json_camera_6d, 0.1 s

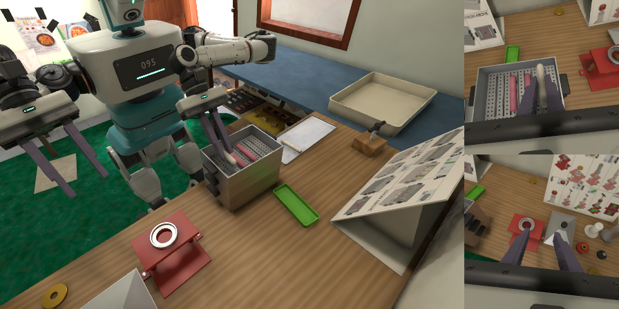R -279 52 442, 54 82 18, -64 54 -54, 52. L -20 -9 628, 40 90 15, -80 43 -42, 16. Base. Camera 600, -3 -73 -68
{"right": {"position": [-0.279, 0.052, 0.442], "rotation": [0.546, -0.176, -0.819, -0.643, 0.539, -0.544], "gripper": 0.052}, "left": {"position": [-0.020, -0.009, 0.628], "rotation": [0.446, -0.054, -0.893, -0.798, 0.428, -0.424], "gripper": 0.016}, "base": [0.000, 0.000, 0.000]}

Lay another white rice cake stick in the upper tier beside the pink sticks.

{"right": {"position": [-0.279, 0.052, 0.442], "rotation": [0.546, -0.176, -0.819, -0.643, 0.539, -0.544], "gripper": 0.052}, "left": {"position": [-0.020, 0.002, 0.638], "rotation": [0.446, -0.054, -0.894, -0.799, 0.427, -0.424], "gripper": 0.016}, "base": [0.000, 0.000, 0.000]}
